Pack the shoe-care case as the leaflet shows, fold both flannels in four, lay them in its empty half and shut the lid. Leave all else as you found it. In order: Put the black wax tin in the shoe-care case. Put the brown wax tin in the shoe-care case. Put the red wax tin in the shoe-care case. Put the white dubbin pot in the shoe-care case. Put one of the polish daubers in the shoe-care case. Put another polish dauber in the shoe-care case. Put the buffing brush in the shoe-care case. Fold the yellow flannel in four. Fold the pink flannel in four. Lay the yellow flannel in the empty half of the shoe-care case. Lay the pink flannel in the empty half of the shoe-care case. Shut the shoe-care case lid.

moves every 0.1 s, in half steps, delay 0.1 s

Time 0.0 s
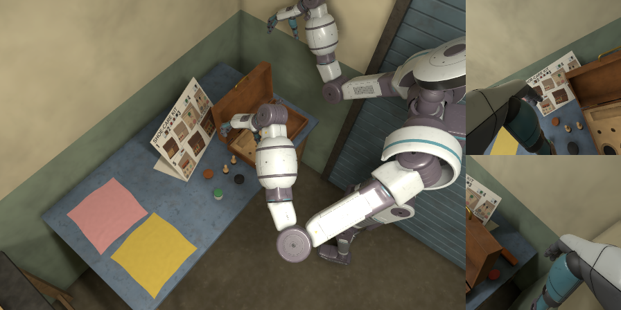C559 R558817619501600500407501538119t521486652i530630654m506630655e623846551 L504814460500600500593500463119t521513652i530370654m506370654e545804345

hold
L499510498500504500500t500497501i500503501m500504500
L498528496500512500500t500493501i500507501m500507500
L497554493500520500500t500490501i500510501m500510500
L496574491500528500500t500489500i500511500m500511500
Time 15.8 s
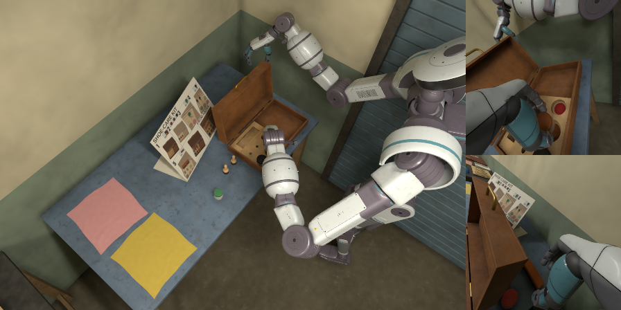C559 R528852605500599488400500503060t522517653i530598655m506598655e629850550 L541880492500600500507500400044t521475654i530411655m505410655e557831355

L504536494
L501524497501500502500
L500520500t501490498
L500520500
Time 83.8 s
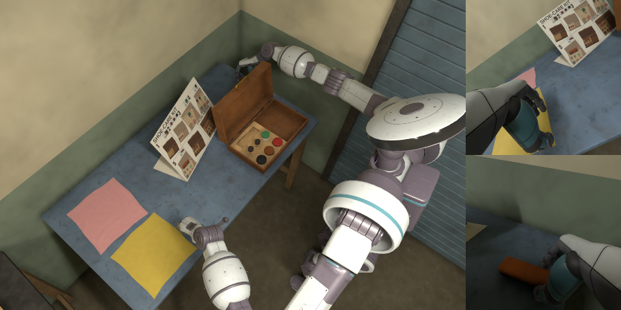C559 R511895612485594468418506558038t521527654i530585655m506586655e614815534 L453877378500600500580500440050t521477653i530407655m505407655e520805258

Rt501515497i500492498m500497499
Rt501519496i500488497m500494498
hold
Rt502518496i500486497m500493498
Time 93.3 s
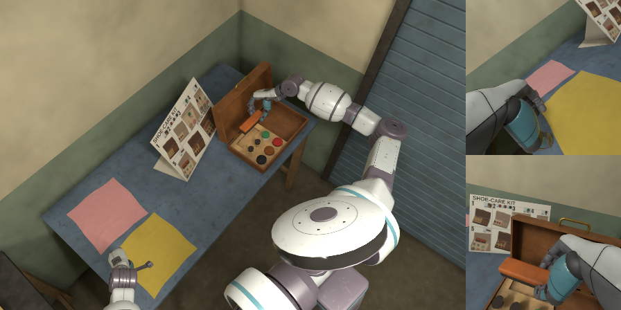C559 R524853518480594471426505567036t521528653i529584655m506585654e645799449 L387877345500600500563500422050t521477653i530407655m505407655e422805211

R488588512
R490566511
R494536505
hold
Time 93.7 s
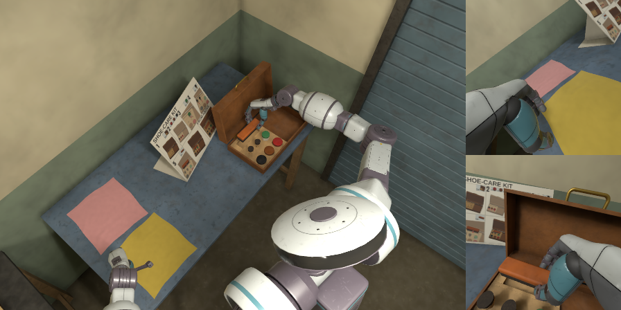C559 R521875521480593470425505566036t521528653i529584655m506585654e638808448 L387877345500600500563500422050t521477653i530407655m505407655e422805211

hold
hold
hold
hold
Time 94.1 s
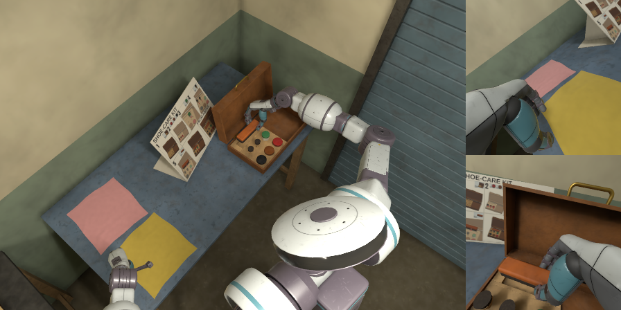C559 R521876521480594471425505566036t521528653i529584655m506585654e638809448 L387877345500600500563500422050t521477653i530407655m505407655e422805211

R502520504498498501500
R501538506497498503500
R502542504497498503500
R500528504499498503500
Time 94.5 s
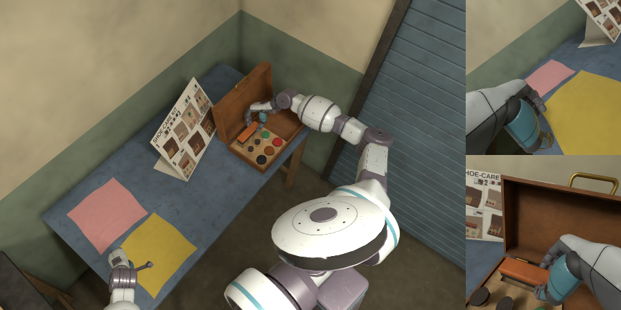C559 R521880522480593470425505566036t521528653i529584655m506585654e636811448 L387877344500600500563500422050t521477653i530407655m505407655e422805211

R502520504
R500520500
R499518498
R499518498t500519496
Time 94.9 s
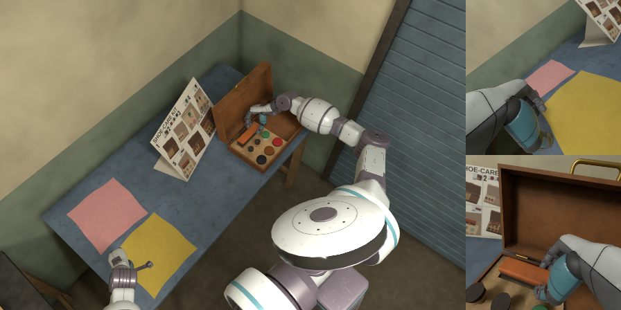C559 R521886522479593469424505565036t521528653i529584655m506585654e634814447 L387877345500600500563500422050t521477653i530407655m505407655e422805211

R500514500
R500512500499500498500
hold
hold
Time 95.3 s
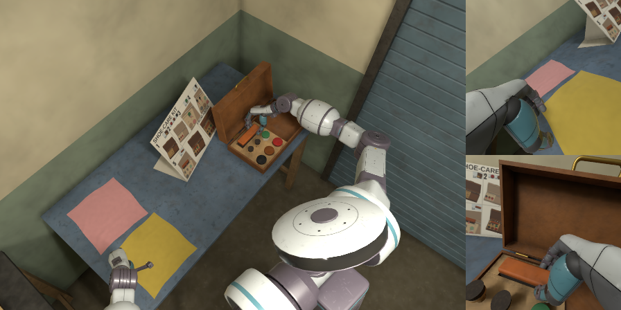C559 R522887522479593470424504565036t521528653i529583655m506584654e634815446 L387877344500600500563500422050t521477653i530407655m505407655e422805211

Rt500510498i500494498m500498499
Rt500501500i500501500m500501500
Rt500499500
Ri500501500m500502500
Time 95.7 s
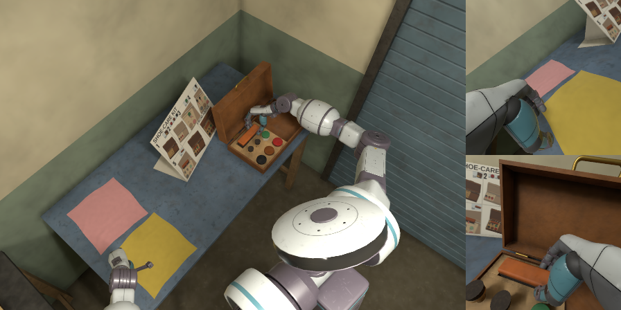C559 R522887522479593470424504565038t521525654i529584654m506583654e635815447 L387877344500600500563500422050t521477653i530407655m505407655e422805211

Ri500501500m500503500
Rt500500499i500502500
Rt500497499i500506500m500508500
Ri500507500m499511501
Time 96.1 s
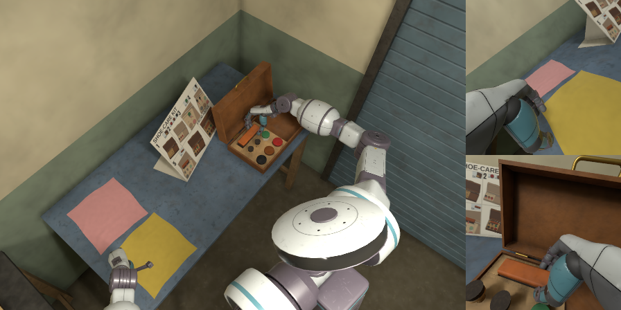C559 R522887522479593470424504565040t521524654i529585654m506583653e635815446 L387877344500600500563500422050t521477653i530407655m505407655e422805211

Rm499512502
Rt501500500m499514503
R496488502t500501500m499515503
R495458502499498498500i501500500m499516503 L499502503
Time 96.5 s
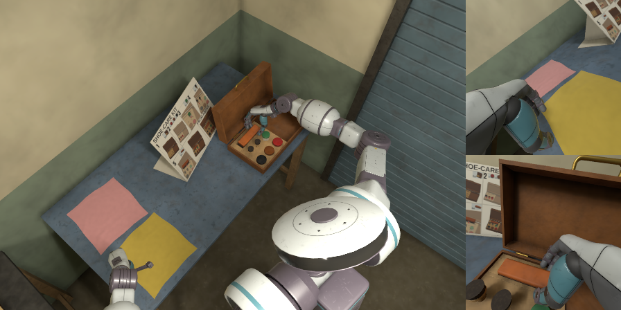C559 R522887522479593470424504565046t521522653i529592654m506586653e635815446 L387877344500600500563500422050t521477653i530407655m505407655e422805211

R487430491504496498500m499514502e514464511 L499502503
R477424464506494495500t500502500m500501500e522458510
R463440433508494494500m500493499e522468505 L502504499
R451470410510492493500m501492499
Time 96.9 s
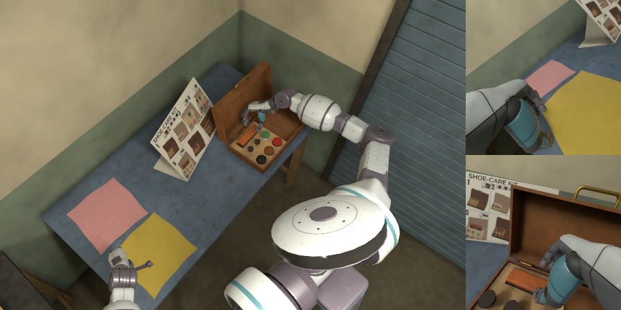C559 R518874518482594473423504563052t521523653i530592655m505599655e638808448 L387877345500600500563500422050t521477653i530407655m505407655e422805211

R444490400512490492500
R442498401515490493500 L501502502
R440500402513492494500m500499500
R438502403512492492500 L503504501
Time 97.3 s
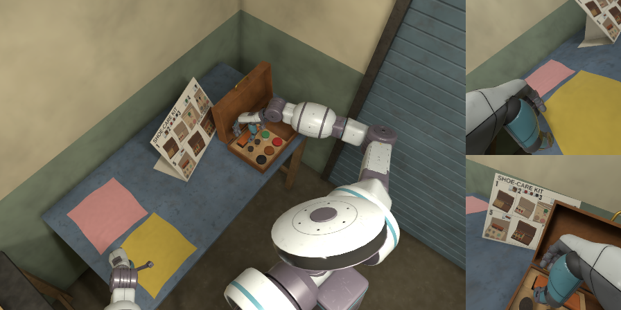C559 R507872498488598481419501559047t521524653i530592655m506593655e639807448 L387878345500600500563500422050t521477653i530407655m505407655e422806212

R437504404510492493500 L501502502
R436506406511492495500 L501504502
R434508407509494496500 L501504502
R433508410507496497500e447536500 L503504501
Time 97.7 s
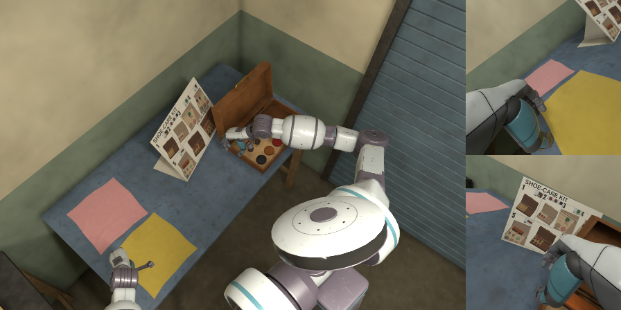C559 R494873478493599489416500555047t521524653i530592655m506592655e633813448 L387878345500600500563500422050t521477653i530407655m505407655e423807212

R433510410505496496500 L503504501
R432510412503496497500
R431512411502496499500 L501504502
R430512413504498498500 L501504502
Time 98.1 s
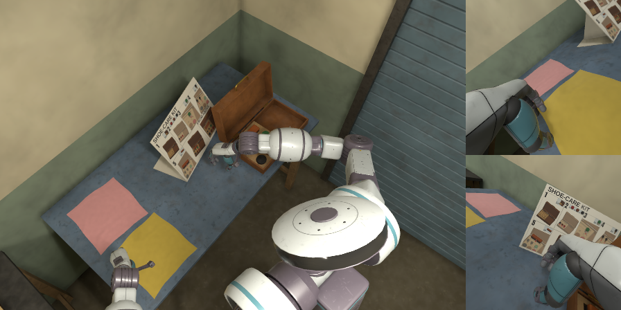C559 R481875462496600492415501553047t521524653i530592655m506592655e621822447 L388879345500600500563500422050t521477653i530407655m505407655e423808212

R430512413504498498500
R428512414504498498500e421542485
R430514413504498498500e418538484 L501502502
R430514413504498498500
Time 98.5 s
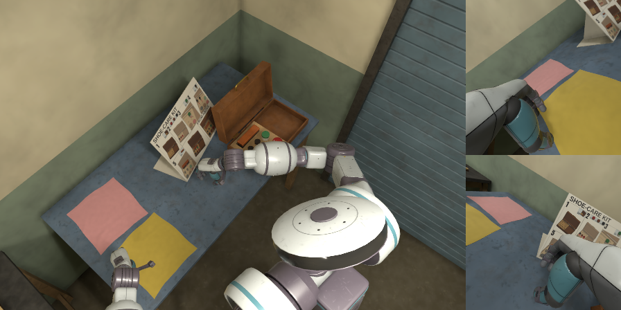C559 R464877442497600495414500551047t521524653i530592655m506592655e606832444 L388879346500600500563500422050t521477653i530407655m505407655e423808212

R429514411504496498500 L501504502
R429510411505496498500
R430510413e411530468 L500502500
R431510411504498498500e413526467 L502502499
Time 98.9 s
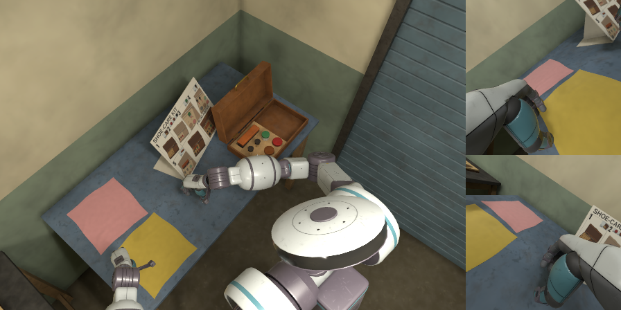C559 R450880423499600498413500549047t521524653i530592655m506592655e587840439 L388880346500600500563500422050t521477653i530407655m505407655e423809213

R432508412e413524463
R431506411502498499500e413524458 L501502502
R433504410e414520456 L501502502
R435502409e415516453
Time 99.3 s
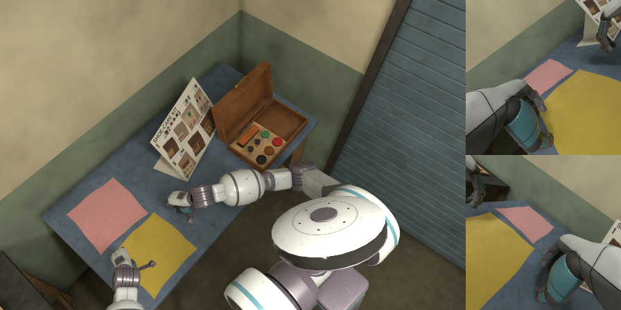C559 R435881405500600499413501548047t521524653i530592655m506592655e569845431 L388880346500600500563500422050t521477653i530407655m505407655e423809213

R441500417502500499500 L500502500500498500500
R452496432
R470498454
R486500480501498502500
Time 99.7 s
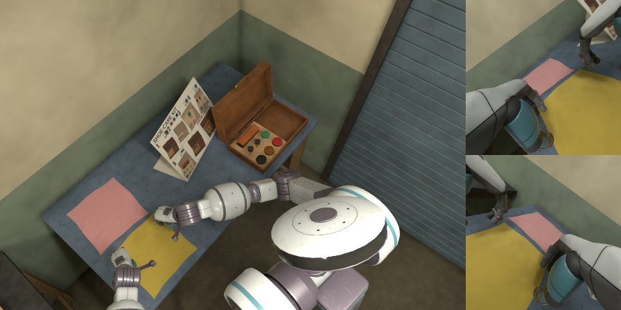C559 R424881389501600500413501549047t521524653i530592655m506592655e552848422 L388881346500600500564500423050t521477653i530407655m505407655e424810213

hold
hold
hold
R503522501t500498500i500502500m500501500 L503524501
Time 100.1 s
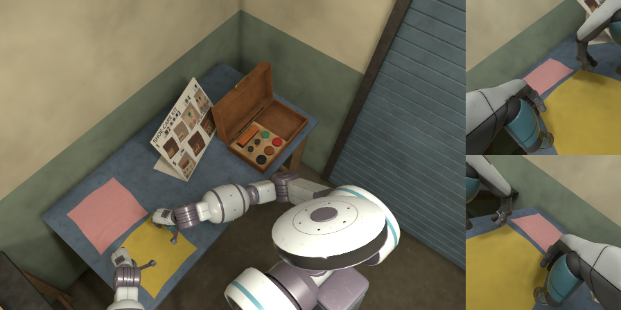C559 R423881387500600500412500548047t521524653i530592655m506592655e550849420 L389881346500600500564500423050t521477653i530407655m505407655e424810213

R503544503500502500500 L504546500500502500500
R503560503e514514492 L505560502
R500556504e513510494 L503556501
R502546504 L503548503
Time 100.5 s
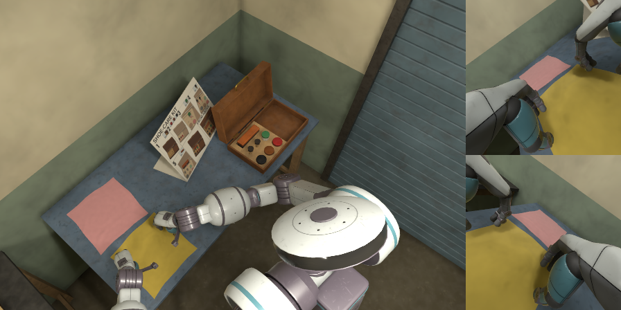C559 R423890388500600500413500548050t521523653i530593655m506593655e552851419 L389890347500600500563500422050t521477653i530407655m505407655e426815214

R503534501 L502536499
R500526500 L502526499
R500526500 L502524499
R499516498 L500516500
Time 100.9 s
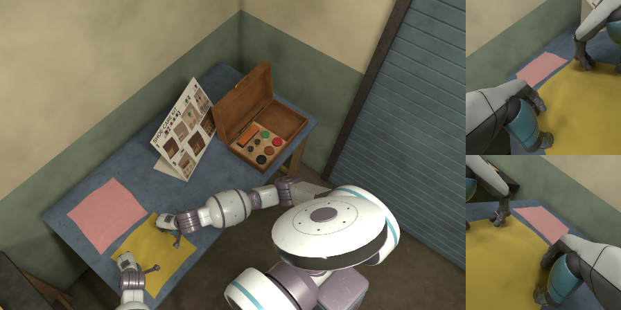C559 R423898388500600500413500548050t521523653i530594655m506593655e554852417 L390897347500600500563500422050t521477653i530407655m505407655e428820215

R500508500
Rt500500501 Lm501500500
hold
Rt501501500i500498500m500499500 Lt500498500i500502500m500502500
R496508502t501504500i500495500m500495500 L499510503t500495500i500505500m500505500
R495508504t501505500 L495510504
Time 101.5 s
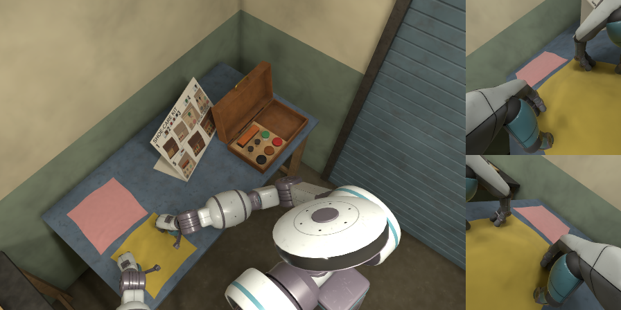C559 R423898388500600500413500548049t521523653i530593655m506593654e554853417 L390897347500600500563500422050t521477653i530407655m506407654e428820215

R494508505i500495500m500495500 L495510504i500505500m500505500
R492508506i500495500m500495500 L494510505t501495500i500505500m500505500
R492508506t501500500i500495500m500495500 L494510505i500505500m500505500
R492508506i500495500m500496500 L494510505t501495500i500505500m500505500
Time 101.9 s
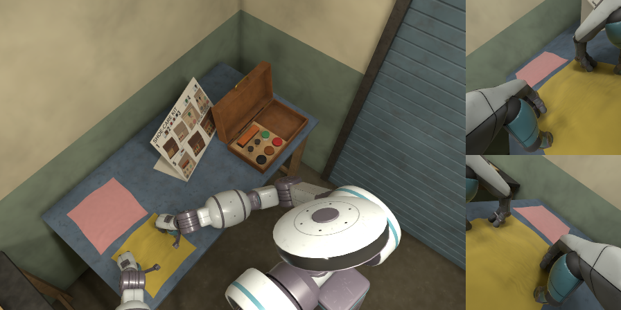C559 R423898388500600500412500548042t521525653i530588655m506587654e554853417 L389897347500600500563500422043t521475653i530411655m506413654e428821216

R492508506i500495500m500495500 L494510505t501495500i500505500m500505500
R494508505t500501500i500495500m500495500 L494510505t501494500i500505500m500505500
R494508505i500495500 L494510505i500506500m500505500
R494508505i500495500m500495500 L494510505t500493500i500506500m500505500
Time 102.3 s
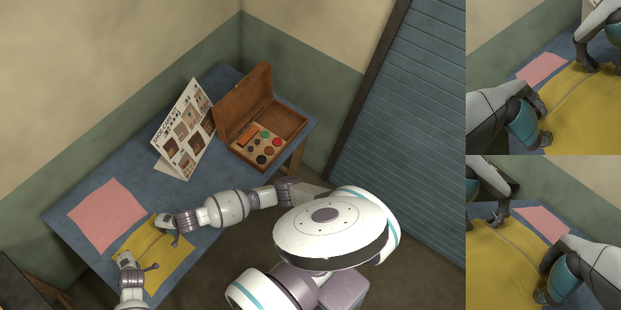C559 R422898389500600500413500548039t521522653i530582655m506581654e553852417 L388897348500600500563500422035t521474654i530417655m506419654e428822217

R492508506i500495500m500495500 L494510505t500493500i500506500m500505500
R492508506i500495500 L494510505t500493500i500506500m500505500
R494508505i500495500m500495500 L494510505t501498500i500506500m500505500
R494508505i500495500m500495500 L494510505t501499499i500506500m500505500
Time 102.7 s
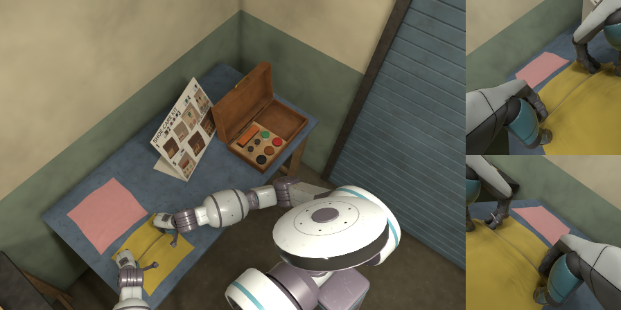C559 R420898390500600500413500548033t521522654i530576655m506575654e552852416 L388897349500600500563499422025t521470654i530424655m506425654e428822218

R494508505i500495500 L494510505i500506499m500505500
R494508505i500495500m500495500 L494510505i500507499m500505500
R494508505i500495500m500495500 L495510504i500506500m500505500
R494508505i500495500m500495500 L495510504m500505500
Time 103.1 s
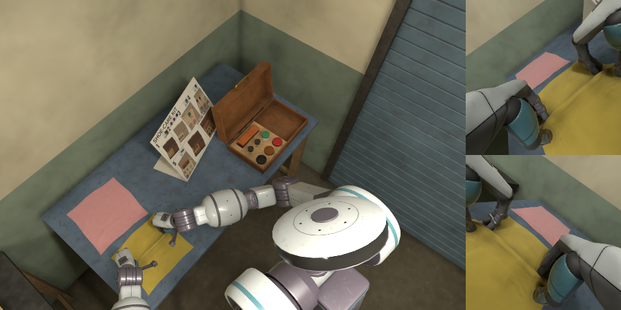C559 R419898390500600500413500548027t521522653i530570655m506570654e551852416 L387897350500600500563500422019t521471653i530431654m506432654e427823219

R494508505i500495500m500495500 L495510504i500505500m500505500
R495508504i500495500m500495500 L495510504i500505499m500505500
R497508503i500495500m500495500 Lt501485497i500507497m500503498
Rt501518497i499493497m500497498 Lt502472493i499514494m500506496
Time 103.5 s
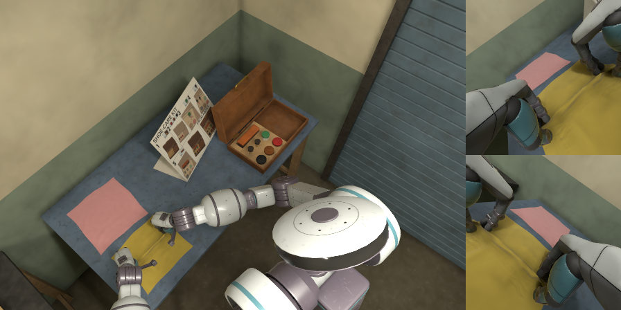C559 R418898391500600500413500548021t521522653i530563655m506564655e550851416 L386897351500600500563500422013t521471653i530437655m506438654e427824220

Rt502531494i499486494m500494496 Lt504464489i499518491m501508495
Rt504539490i499482492m501492495 Lt503473491i499515493
Ri499485493m501492496 Lt503473491i499517493m501505498
Rt503526491i499484492m501492497 Lt503473490i499518492m500506498
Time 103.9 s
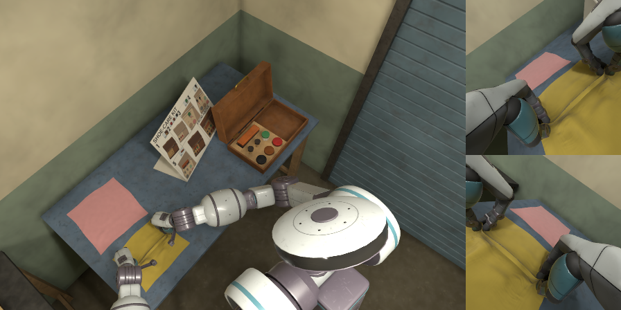C559 R418898391500600500413500548000t521539651i529556652m506558652e550852416 L386898351500600500563500422000t522459652i529442653m507443651e427824220

Rt503527491 Lt503472490
Rt503528491 Lt503470489
Li498518491
R499494503t503528490 L497496499
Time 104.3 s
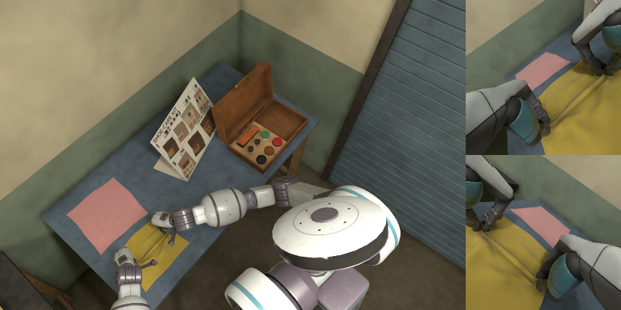C559 R418898391500600500413500548000t522540652i530557653m507557653e550852416 L386898352500600500563500422000t521459652i529442653m506445652e427824220

R499472503e495488513 L497472499
R498444505t503528490e489480518 L496446500
R500426504e485476520 L496426500
R503424503e484478518 L497422499
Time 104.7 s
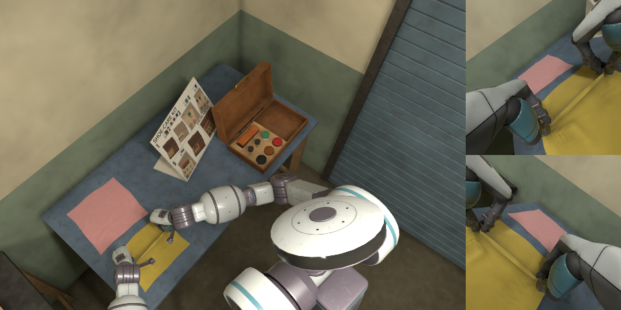C559 R417890392500600500413499549000t522540652i530557653m507558653e549850419 L385890352500600500563500422000t522458652i531442654m506445652e426821219

R502422504e483478516 L497422499
R500420504e481476515 L495422498
R500422504e479474516 L493420499
R507444497503500501500e491484513 L503442492501502502500
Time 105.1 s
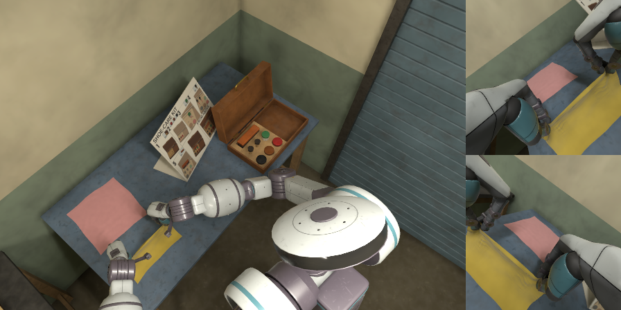C559 R418873392499600500413499549000t522541652i530558653m507558653e546845422 L384873352500600501563501422000t522458652i531442654m506445652e422812218

R522486486508500507500e517506503 L517484479506500508500
R536524473509500511500e541526494 L532524468510500513500
R542544468513500514500e552536489 L540542462513500514500
R541548468513500514500e554534489 L538548463511500515500
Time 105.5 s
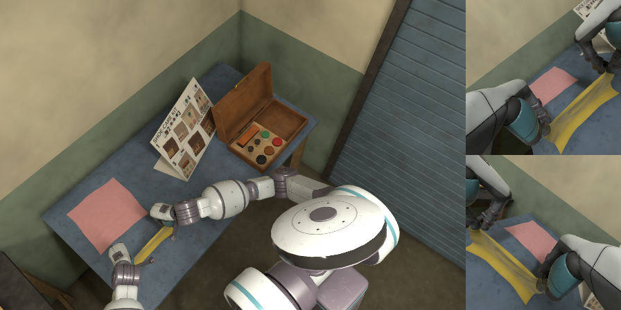C559 R422871389494600505413492548000t522541652i530558653m507558653e549845423 L388871348493600506563509423000t522458652i531442654m506445652e422806212

R541554470513500514500e555534486 L536554464511500515500
R538556472513500514500e554532484 L535554466511500515500
R539556469513500514500e554532480 L537554466511500515500
R541556468513500514500e554532478 L537554466512500517500
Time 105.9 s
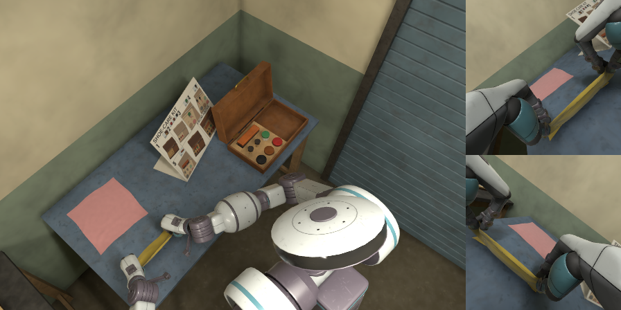C559 R429881383483598514414478547000t522541652i530558653m507558653e559852420 L396881342484598514561522424000t522458652i531442654m506445652e432809202

R542554468513500514500e554530478 L538554463512500517500
R540552471512500512500e549528478 L534552465511500515500t503471489
R532544479510500513500e542522481 L529544472510500513500
R525540482509500511500e536518483 L522540477508500512500
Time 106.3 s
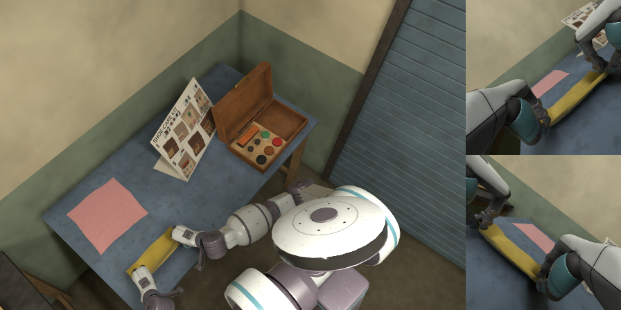C559 R436890377475594522417467545000t522541652i530558653m507558653e570858416 L402889336475594522559533426000t522458652i531441654m506445652e452821194

R520536486509500509500e528514485 L518536481507500510500t503471489i497519491
R516530491508500507500 L513530485506500508500
L506518489
hold
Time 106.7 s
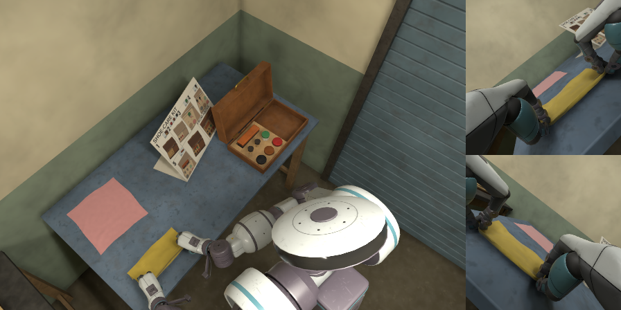C559 R440896374467590527420458543000t522541652i530558653m507558653e575861412 L406896333468590528556542428000t521457652i530441654m506444652e468830191

R503508501
hold
Rt502525492i499485493m499494497 Lt503473491i498517492m501503498
Rt501514496i500498498m499505499 Lt502485495i499503497m500493500
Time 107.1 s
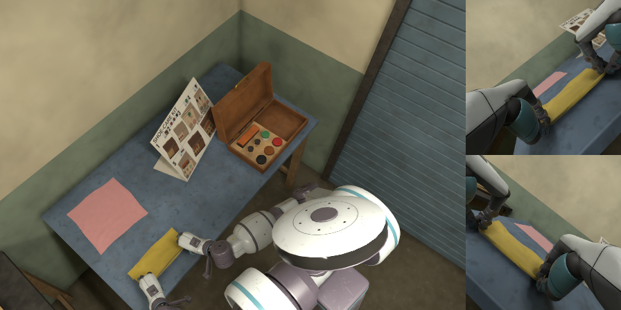C559 R440896374467590527420458543000t522541652i530558653m507558653e576862412 L407896333468590528556542428000t521457652i530441654m506444652e469830191

Rt499500500i500515501m499513501 Lt500501500i499487501m500483502
Rt500493501i501520501m500520502 Lt500509501i499486500m500478503
Ri500520501m500518502 Lt500512502i499483500m500480502
Rt499489502i500512501 Lt499513502i500487500m500490501
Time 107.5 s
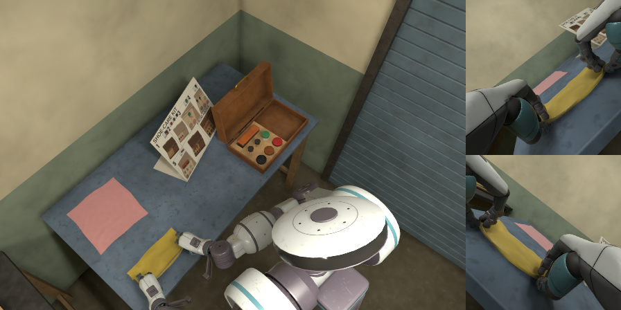C559 R440897374467590528420458543010t522543652i530573654m506573654e576862412 L406896332468591528556542428008t522456652i530429654m506426654e469830191

Rt499489502i500504500 Lt499513502i500493500
Rt498488502 Lt499514502
Rt498488502i500499500 Lt499514502
Rt498487502 Lt499515503
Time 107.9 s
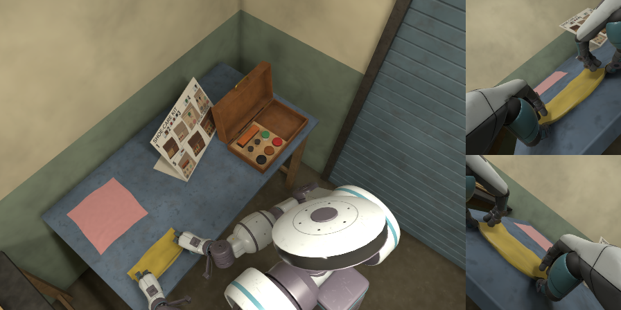C559 R440896374467590528420458543020t522540652i530581654m506580654e576862412 L406896333468590528556542428020t522459652i529419654m506419655e469830191

Rt498487502 Lt499515503
Rt498486502 Lt499515503
Lt499515503
R505498496499500498500t498482502i500504500m500504500 L505498496t499520502i500496500m500496500
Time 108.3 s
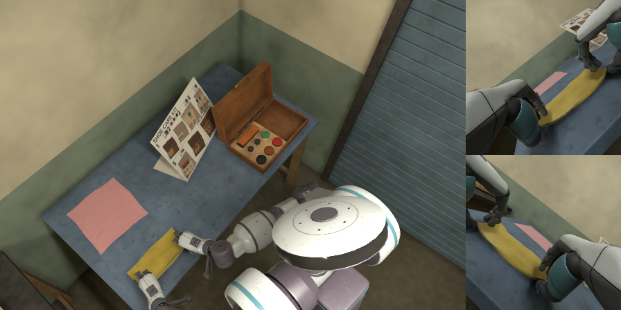C559 R440896374467590528420458543021t522538652i530580655m506580654e576862412 L406895333468590528556542428022t522462652i529419654m506419655e469830191

R515474489t499477502i500507500m500507500 L514472487497500499500t499525502i500493501m500493500
R511454495498500496500t499475501i500510500m500510500e493494510 L507452497497502497500t500528500i500490501m500490500
R488444523495502494500t501488500i500510500m500510500e477482521 L483446530495504494500t500513499i500491500m500491500
R464456551491504491500t501502499e464474527 L456458562491504491500t500496499e379466548
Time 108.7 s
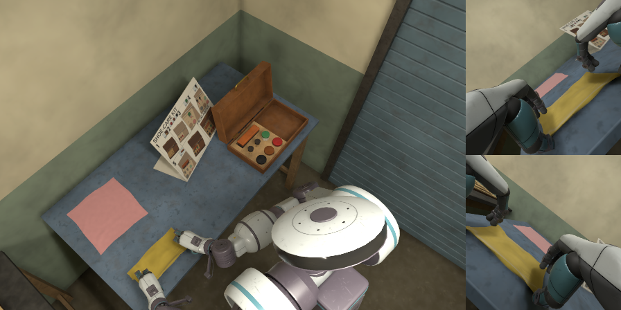C559 R442889373469591527419460544053t520515654i530588655m506588654e576861413 L408888332469591527556540427056t521487654i530411655m506411655e466826188

R447478568491504491500t501509499e461472526 L438480576490504492500t500489500e401504567
R443494572491504491500e462474524 L434494578490504492500t500490500e438538576
R444494571491504491500t500505500e460474523 L436494577491504491500e458558583
R444490571490504493500e458472523 L438490576493504490500t500498500e469564591
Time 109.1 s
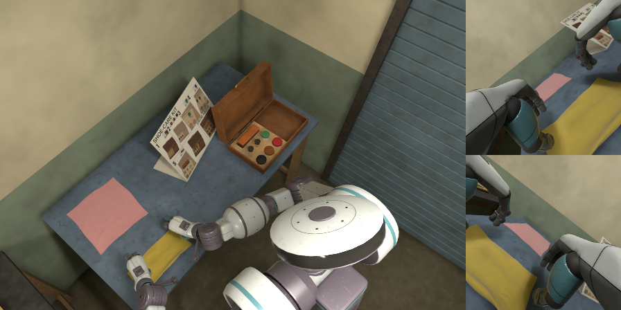C559 R431885387476595522418468549052t521521653i530593655m506593654e568856418 L395885347475595520556531423052t521479653i530407654m506407655e447826201

R442494575490504493500e457470522 L436494582493504490500e478574602
R436496582491504491500e454468521 L431494586491506491500e482576616
R434496583491504491500e449466519 L429494591491506491500e466554619
R434496583490504492500e448466517 L429496589492504493500
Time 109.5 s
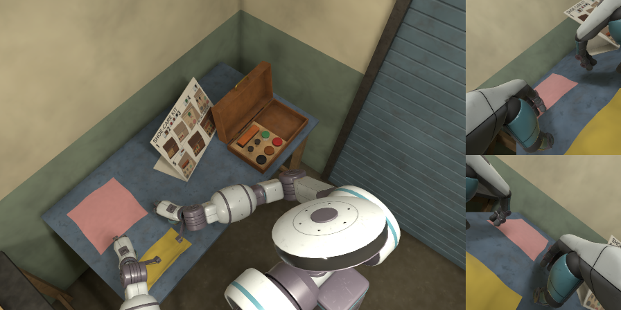C559 R419884403483597516418477553050t521523653i530593655m506593654e559850423 L382883364483597515555522419051t521478653i530407654m506407655e441840222

R436494582490504493500e448464515 L430494587492504493500
R436492582492504493500e446460511 L431492586492504493500
R436492582492504493500e442460509 L430492587491504491500
R436496582490504492500e439458506 L430496587491504491500
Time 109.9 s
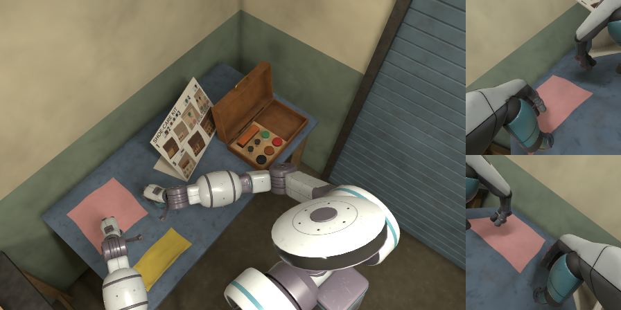C559 R406883420490599510419486557050t521523653i530593655m506593654e547842426 L367882383490599509554513417051t521478653i530407654m506407655e429843247

R436498582490504492500e435458501 L430498587492504493500
R436494582492506493500e432452496 L430494587492504493500
R442494575493504494500e433452493 L433494581492504493500
R448494565493504494500e439456490 L440494571495504494500
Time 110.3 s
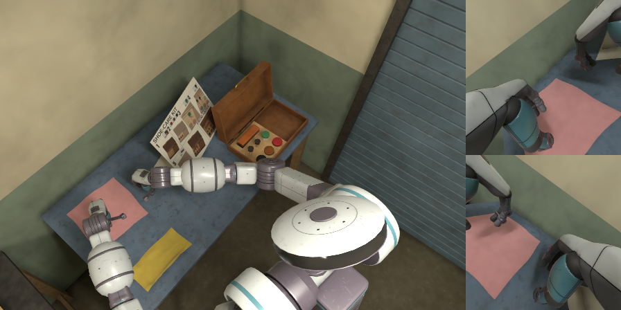C559 R393882437497600503420496560050t521523653i530593655m506593654e533832426 L353881401497600503551504414051t521478653i530407654m506407655e420839273

R463500545e454468490 L461500549496502495500
R479500527499502498500e473482493 L477500528
R492498512e488492499 L490498511
hold
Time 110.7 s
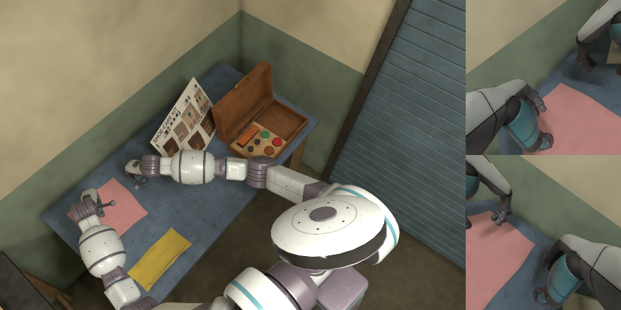C559 R386881446500600500421501561050t521523653i530593655m506593654e523824425 L345880410501600500550500413051t521478653i530407654m506407655e416834291

hold
hold
hold
R500502500
